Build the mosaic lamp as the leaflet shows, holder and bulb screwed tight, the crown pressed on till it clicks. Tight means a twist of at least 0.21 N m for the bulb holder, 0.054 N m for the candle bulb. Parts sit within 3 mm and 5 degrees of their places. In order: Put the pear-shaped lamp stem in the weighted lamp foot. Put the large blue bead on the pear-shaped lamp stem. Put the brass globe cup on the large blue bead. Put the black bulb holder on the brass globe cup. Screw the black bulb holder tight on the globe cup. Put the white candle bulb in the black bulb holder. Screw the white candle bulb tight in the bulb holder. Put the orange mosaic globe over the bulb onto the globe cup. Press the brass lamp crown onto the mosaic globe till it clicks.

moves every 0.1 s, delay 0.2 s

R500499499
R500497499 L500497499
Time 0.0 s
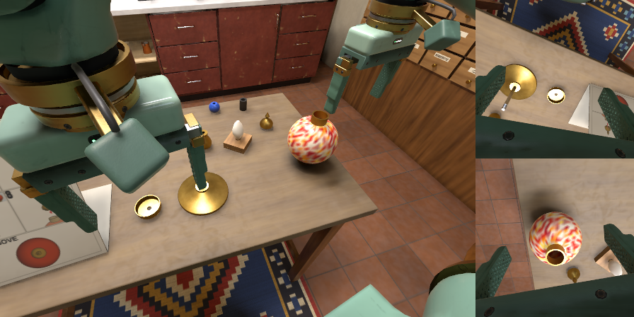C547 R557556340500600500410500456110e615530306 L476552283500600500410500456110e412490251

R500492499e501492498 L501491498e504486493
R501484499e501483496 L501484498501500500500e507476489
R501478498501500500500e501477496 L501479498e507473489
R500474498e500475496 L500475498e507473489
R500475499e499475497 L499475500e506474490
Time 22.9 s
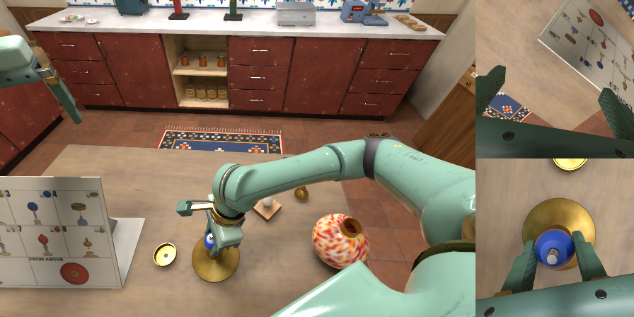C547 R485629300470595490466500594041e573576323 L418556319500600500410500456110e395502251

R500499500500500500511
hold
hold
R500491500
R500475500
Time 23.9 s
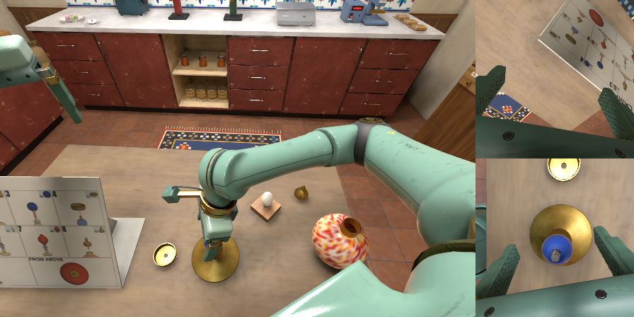C547 R480619300474596491479503598088e566570327 L418555319500600500410500456110e395502251

R467531500498530490500
R468532500499530490500
R467533499500530490500
R469531499501528491500
R472528499502526493500
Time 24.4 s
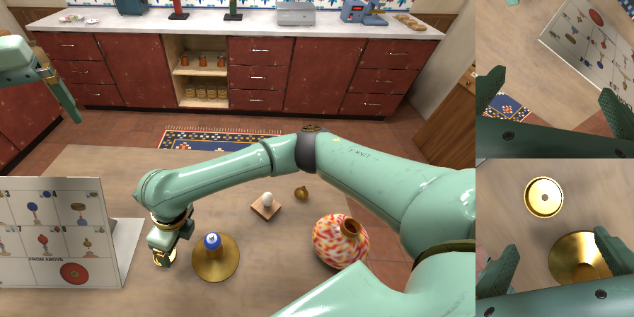C547 R462633300491600496535507594088e539572325 L418555319500600500410500456110e395502251

R479520500502520495500
R491509500
R499502500501502500500
hold
hold
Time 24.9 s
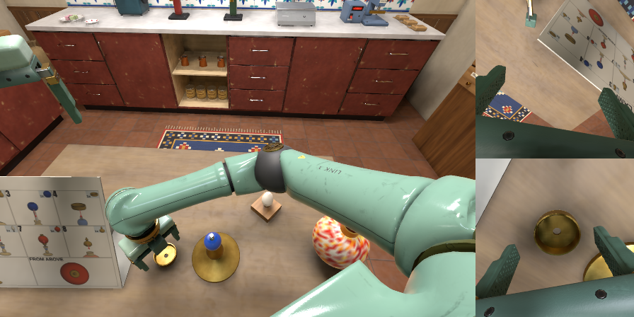C547 R451643300501600499564500577088e521575315 L418556319500600500410500456110e396502251

R501509500500500501500
R502517500
R502520500500500501500
R501518500501500501500
R500510500
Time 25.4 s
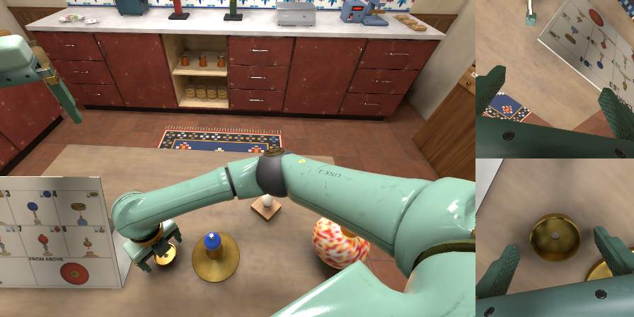C547 R452648300500600500564500576088e522578314 L418556319500600500410500456110e395502251

R500503500
hold
hold
R500499499500500500466
hold
hold
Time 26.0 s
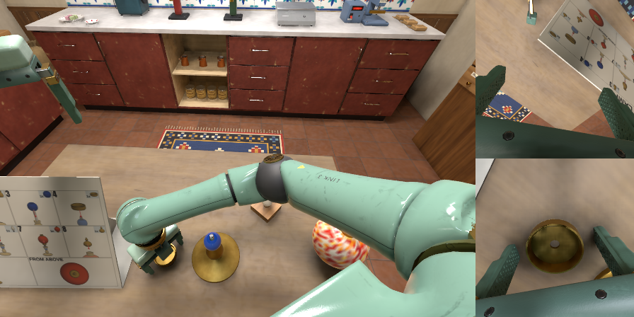C547 R452652300499600501564500576088e522580313 L418556319500600500410500456110e395502251

hold
hold
R501499500500500500493
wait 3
R501483499
R503466498
R508455498
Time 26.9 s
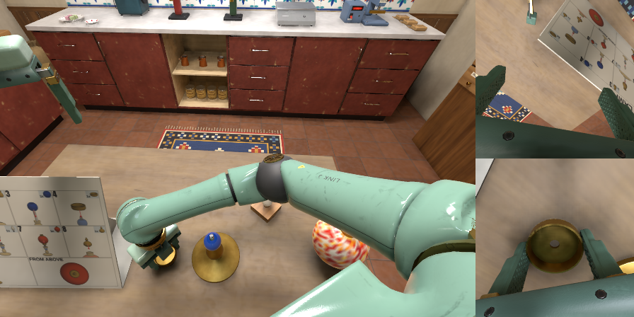C547 R452652300499600500564500576059e522580313 L418556319500600500410500456110e395502251

R513450497
R518449495
R523450493
R530454491
R536460490
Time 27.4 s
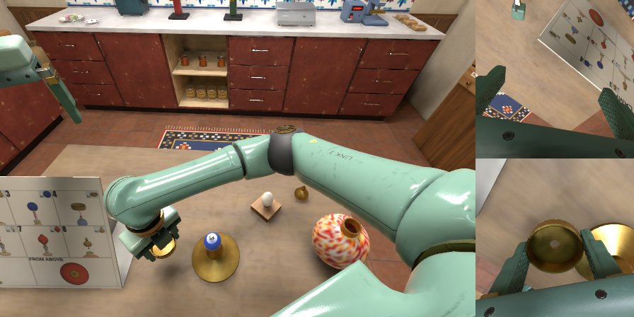C547 R457629299499600501565500576059e527568322 L418556319500600500410500456110e395502251

R543471489
R547483487499500498500
R544497487
R536508490
R521508494
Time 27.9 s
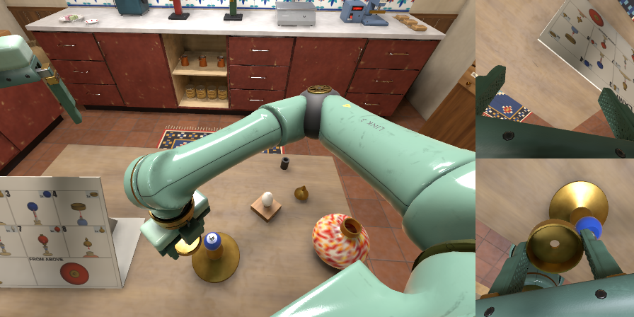C547 R478611293499600501565500576059e540554332 L418556319500600500410500456110e395502251

hold
R501500499
hold
R500499502
R499500515
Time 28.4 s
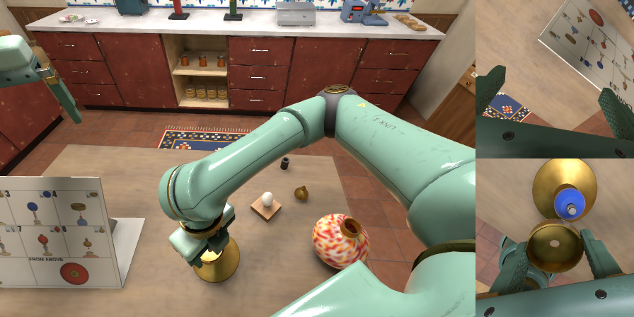C547 R487614291500600500565500576059e547556332 L418556319500600500410500456110e395502251

R499502526
R499504523
R500505513
R500506505
R500507500
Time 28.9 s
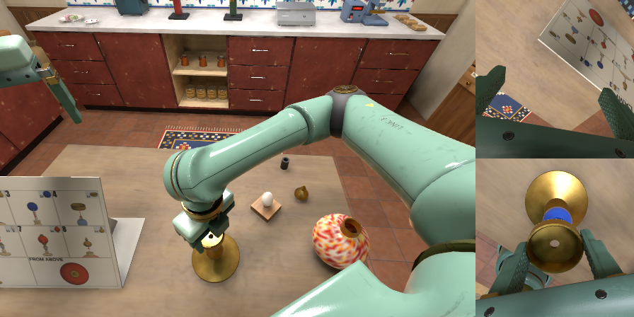C547 R487615299500600500565500576059e551556333 L418556319500600500410500456110e395502251

R500509499
R500510500
R500510500
R500509499
R501505499
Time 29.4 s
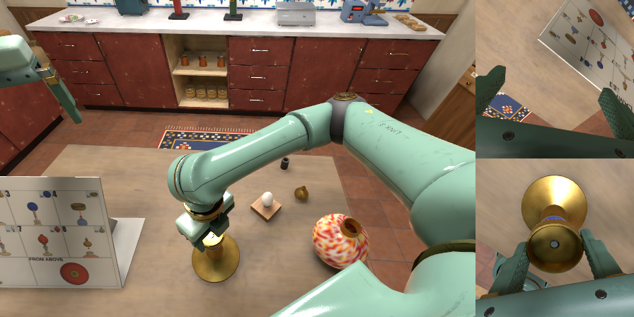C547 R487619300500600500565500576059e552560332 L418556319500600500410500456110e395502251

hold
hold
R500501500500500500515
R500501500500500500514
hold
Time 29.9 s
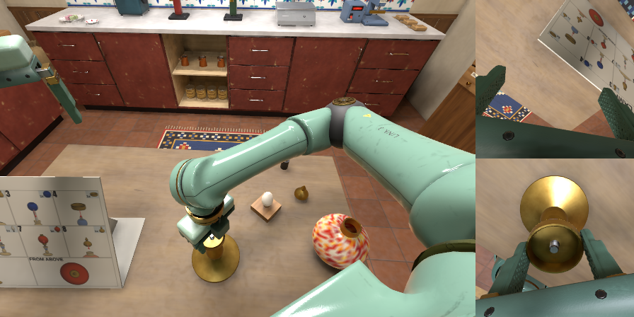C547 R487622300500600500565500576059e552561331 L418556319500600500410500456110e395502251

R500499499
R501497500
R505486506500501500500
R511475514500503500500
R520478526500506500500e529485504
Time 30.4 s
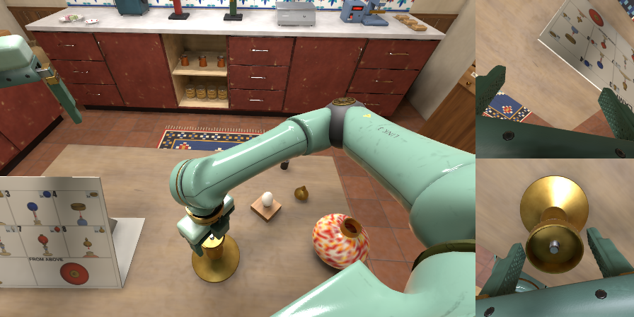C547 R487622300500600500565500576073e553561331 L418556319500600500410500456110e395502251

R528488538501508500500
R533497545501509499500
R535505547501510498500
R535509546501510498500
R533511544501509498500
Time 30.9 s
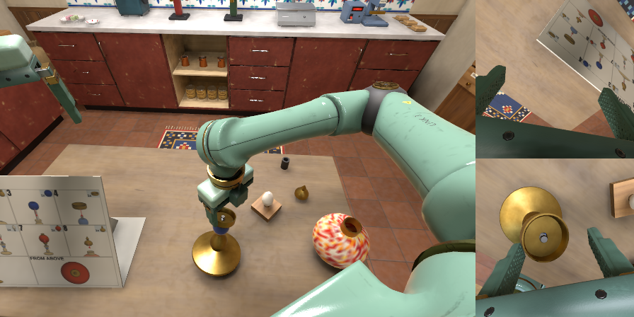C547 R497612315498600499573502569074e569554333 L418555319500600500410500456110e395502251

R533512543501509498500
R532513542501509499500
R532513541501509499500
R531514540501509499500
R529515539501509499500
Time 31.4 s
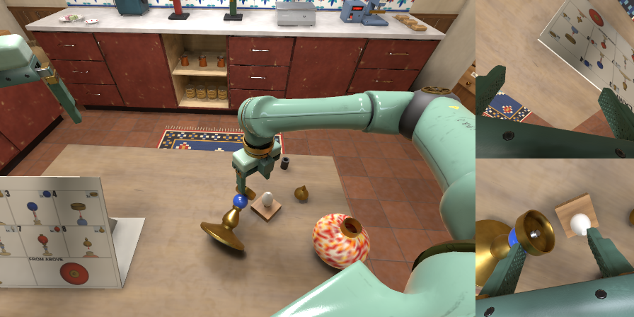C547 R514617338499600499583501555073e586554327 L418555319500600500410500456110e395502251

R529515540501509500500
R529516539501509500500
R529518539501509500500
R529520539501509500500
R528520538501509500500
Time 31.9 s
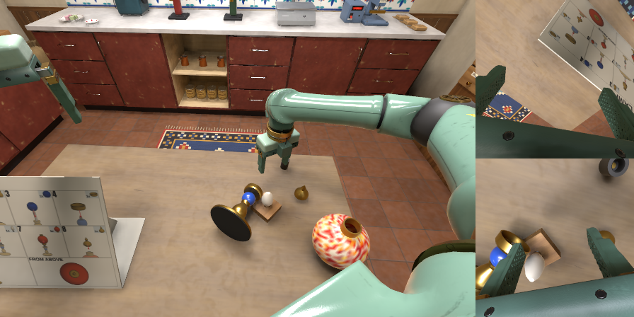C547 R530626360500600499592500540073e592556324 L418555319500600500410500456110e395502251

R525519535501508500500
R521517530501507500500
R513511517
R504503506502502500500
hold
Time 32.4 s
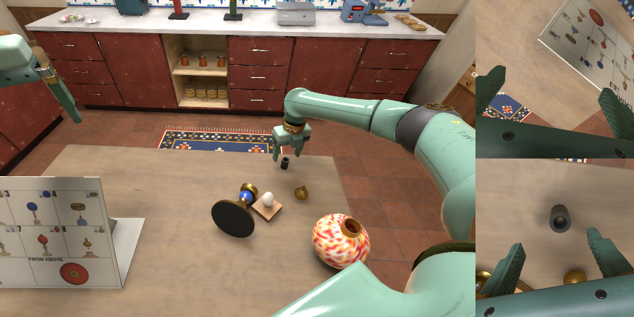C547 R545636380500600498597500526073e587561325 L418555319500600500410500456110e395502251

R499499499
R499500499500500500483
R499507500
R498516501
R498523501
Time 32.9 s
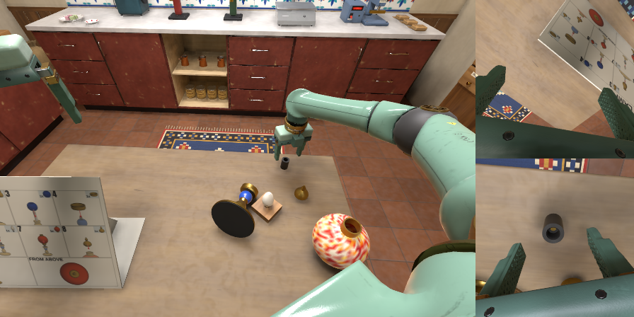C547 R546637381500600500597500524073e587561325 L418555319500600500410500456110e395502251

R499524501
R500518500
hold
hold
R500499499501500500460
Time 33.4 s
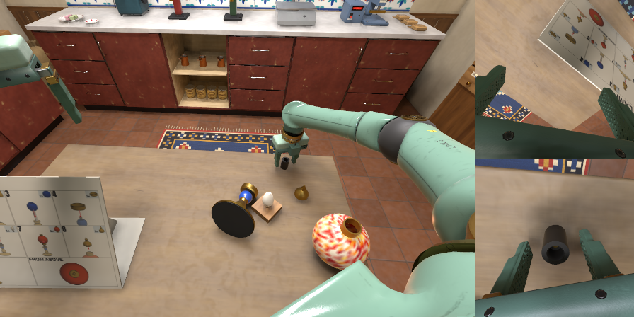C547 R545648382500600499597500524056e582567325 L418555319500600500410500456110e395502251

R500500500500500500460
R500500500500500500460
R500500500500500500490
R500500499500500500490
R501500499500500500490
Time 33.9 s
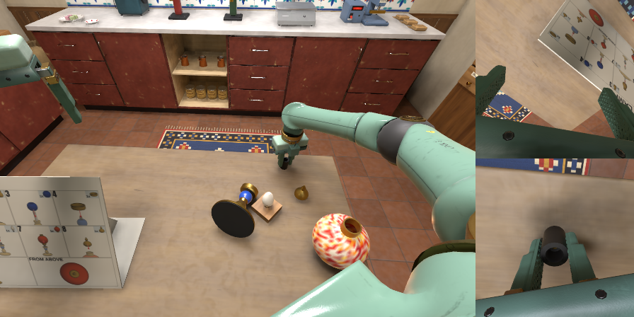C547 R545648382500600500597500524027e582567325 L418555319500600500410500456110e395502251

hold
hold
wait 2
R500484500
R500469500
R499463499
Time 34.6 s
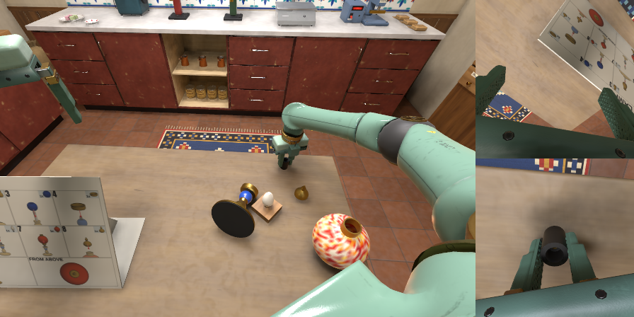C547 R545648382500600500597500524027e582567325 L418555319500600500410500456110e395502251

R500465499e509481503
R500478500
hold
hold
hold
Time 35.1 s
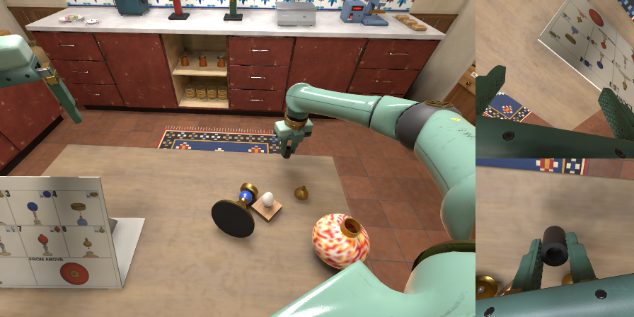C547 R545633382500600500597500524027e588559325 L418555319500600500410500456110e395502251

B499500499
B492504489
B479510472
B468515457
B463518450
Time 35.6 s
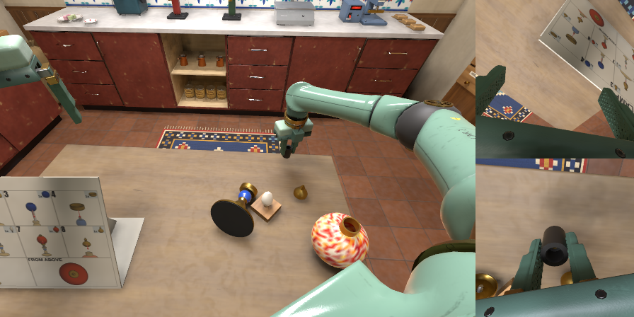C547 R545633381500600499597500524027e588559324 L418556319500600500410500456110e396502250

B467517454
B478511470
hold
hold
hold
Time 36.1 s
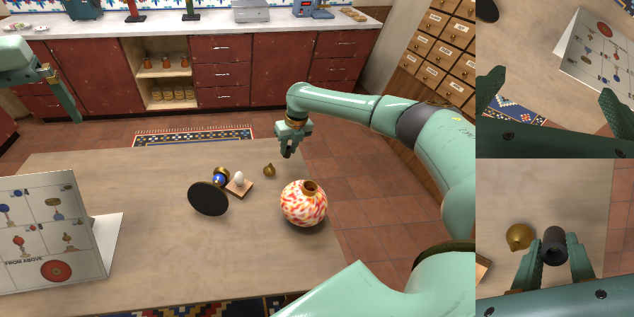C547 R545632382499600501597500524027e587559327 L418555319500600501410500456110e395503252

hold
hold
hold
hold
hold
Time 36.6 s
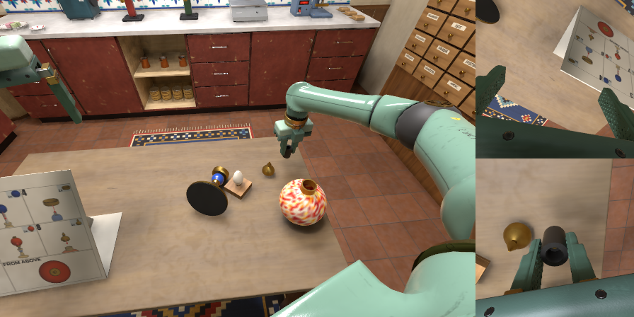C547 R545633382500600500597500524027e587559326 L418555319500600500410500456110e395502251

hold
R490491490500491500500
R478482480500481500500
R470477473500474500500
R466475469499471500500
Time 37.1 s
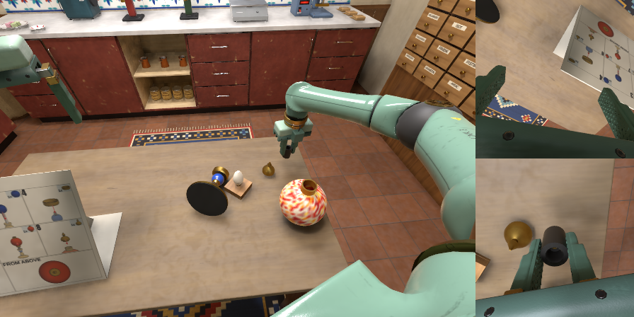C547 R543632380500600500596500529027e588558325 L418555319500600500410500456110e395502251

R464476468499470500500
R463477467499469500500
R462479466500469500500
R461481465500469500500
R461484465499469500500
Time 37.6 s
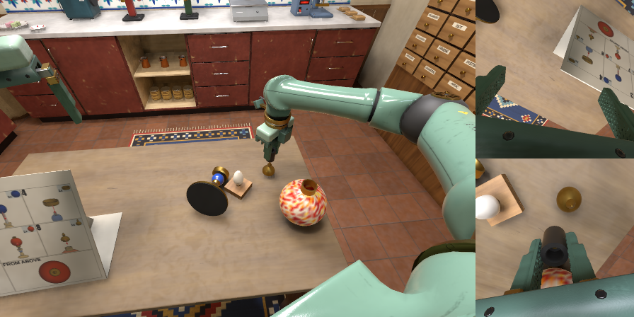C547 R526619364500600500568500574027e587555326 L418556319500600500410500456110e395502251

R460485465499468500500
R461488465499469500500
R460490464500469500500
R460493464500470500500e465499507
R460495464499470500500
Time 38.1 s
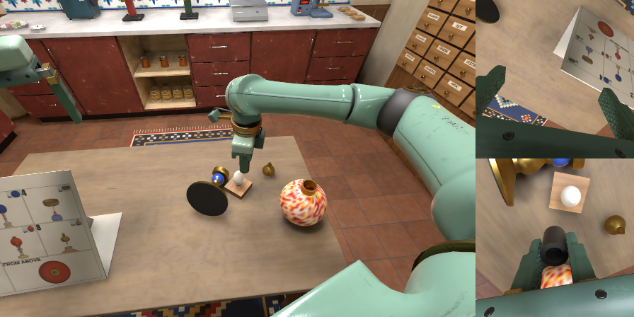C547 R504611345500600500515500599027e576555331 L418556319500600500410500456110e395502251

R460497464500470500500
R461501465500470501500
R465502469500474501500
R471502474499479500500
R484501485500488500500
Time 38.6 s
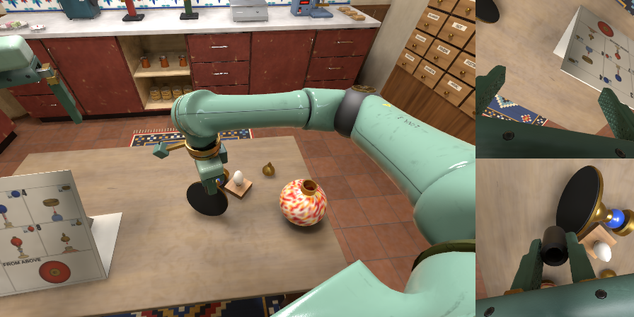C547 R482609326500600500458500591027e555557333 L418556319500600500410500456110e395502251

R495500495500496501500
hold
hold
R511483498
R521466496
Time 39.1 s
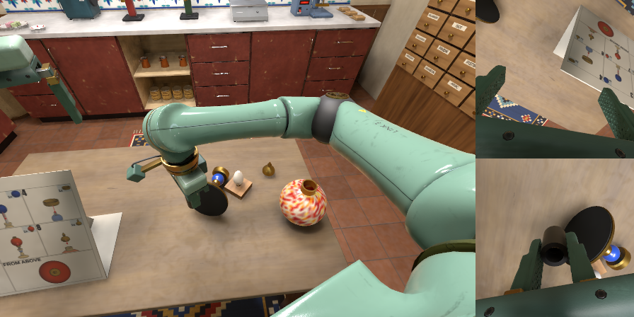C547 R474610319500600500441500580027e546559331 L418556319500600500410500456110e395502251

R526459494
R525462494
R516476497
hold
R500499499
